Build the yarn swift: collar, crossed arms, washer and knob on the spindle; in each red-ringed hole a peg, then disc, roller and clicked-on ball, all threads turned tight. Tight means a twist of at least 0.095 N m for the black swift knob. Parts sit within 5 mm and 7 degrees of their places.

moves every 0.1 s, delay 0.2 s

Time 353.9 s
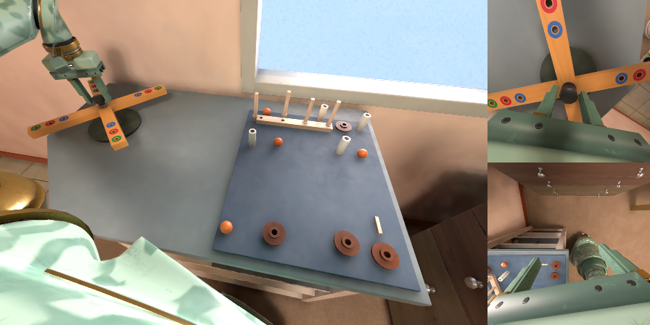C552 R612545250500600500504500400110e621514182 L391585377498600500401498484041e379534305 E530552

L500499500500500500486
L499500500
L499500500500501500500
L499501500500519500500
L500501500500541500494
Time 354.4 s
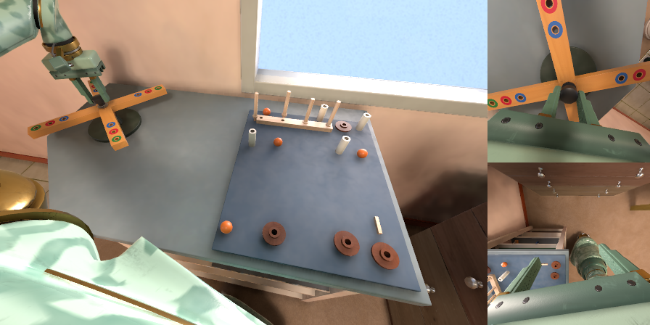C552 R612545250500600500504500400110e621514182 L391585377499600500401499484031e379534305 E530552

L499501500500554500500
L499501500500557500500
L499500500500558501500
L499500500500558501500
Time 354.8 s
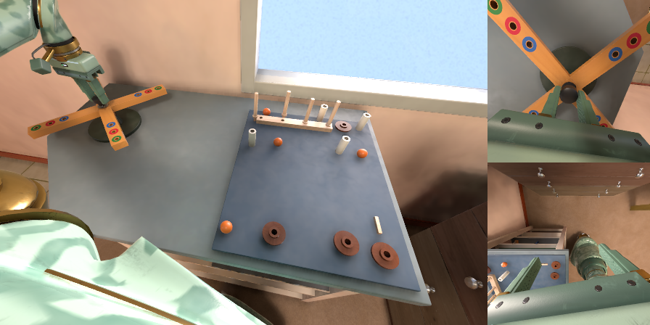C552 R612545250500600500504500400110e621514182 L391585377499600500409499540031e379534305 E530552

L499500500500559501500
L499500500500558501500
L498500500500558501500
L498500500500557501500
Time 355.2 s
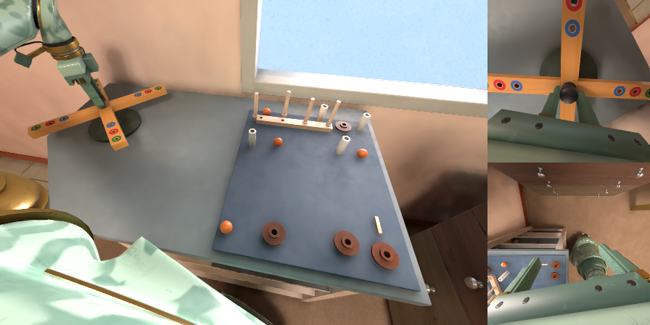C552 R612545250500600500504500400110e621514182 L391585377499600500459500591031e379534305 E530552

L498500501500558501500
L498500501500558501500
L498500501501558501500
L498500501501558501500
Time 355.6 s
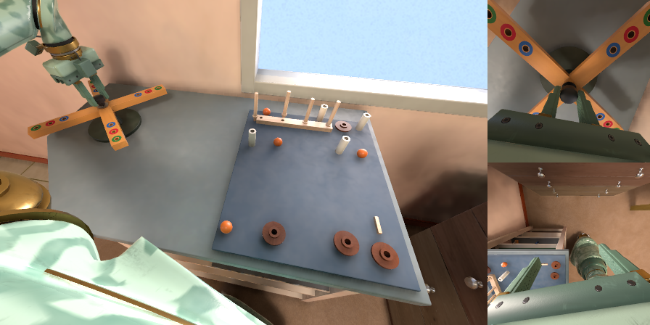C552 R612545250500600500504500400110e621514182 L391585376500600499539501592031e379534305 E530552

L499500501501558501500
L499500501501559501500
L499500501501558501500
L499500501501558501500
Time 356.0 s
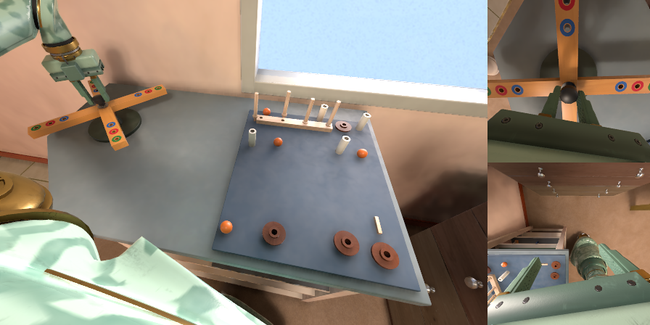C552 R612545250500600500504500400110e621514182 L391585376500600499597500523031e379534305 E530552

L499500501501558501500
L499500501501558501500
L500500501501558501500
L500500501501557501500
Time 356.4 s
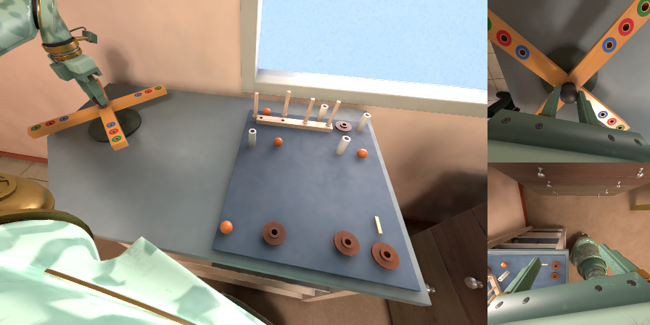C552 R612545250500600500504500400110e621514182 L391585376500600499582500443031e379534305 E530552

L500500501501558501500
L500500501501558500500
L500500501501558500500
L500500501501557500500
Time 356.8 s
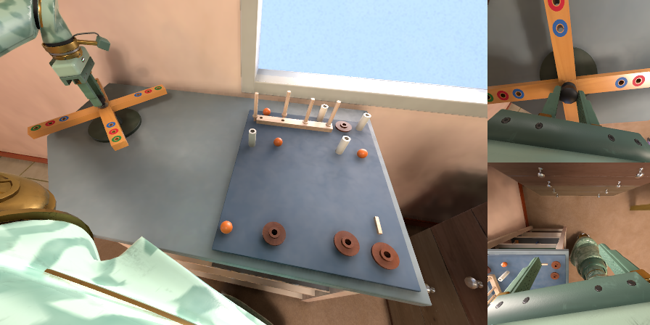C552 R612545250500600500504500400110e621514182 L391585376499600499513499401031e379534305 E530552

L500500501501557500500
L500500500501557500510
L500500500501539500500
L500499500501517499500
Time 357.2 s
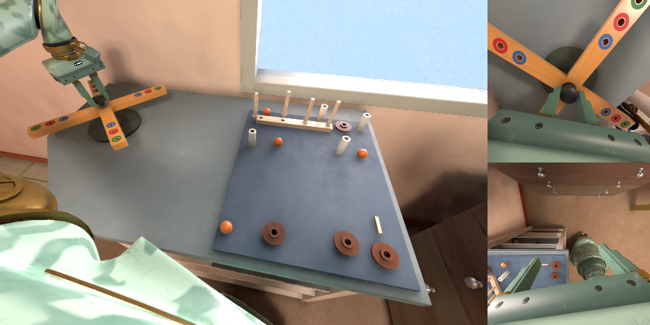C552 R612545250500600500504500400110e621514182 L390585376499600499437498423031e379534305 E530552

hold
L500499500500498500500
L500500500500481500500
L500500500500459500500
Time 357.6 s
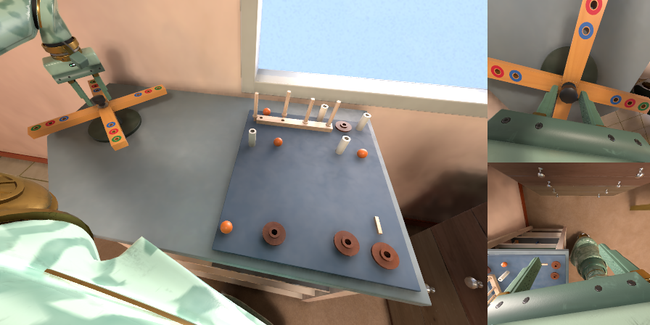C552 R612545250500600500504500400110e621514182 L391585376499600500419499441041e379533304 E530552

L499499500500446500500
L500499499500443500500
L500500499500443499500
L500500500501442500500
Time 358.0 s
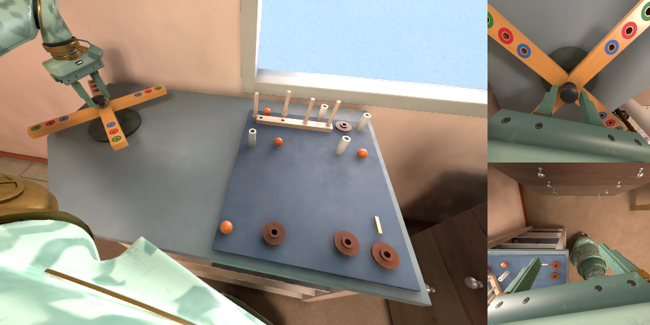C552 R612545250500600500504500400110e621514182 L390585377499600500465499406041e379534305 E530552

L500499500501442500500
L500499500500442500500
L500499499500442499500
L500500500501443499500
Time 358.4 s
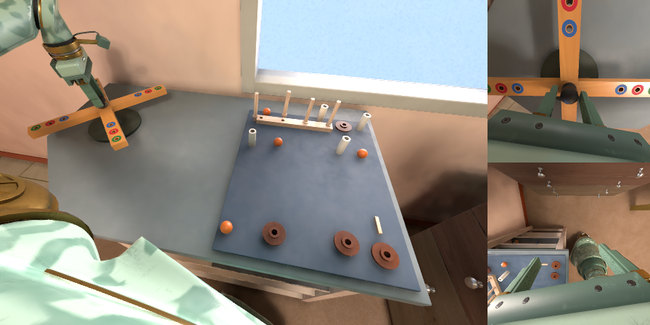C552 R612545250500600500504500400110e621514182 L391585376499600500546500411041e379534305 E530552

L500500500501443500500
L500500499500443500500
L500500499500443500500
L499499500500442500500
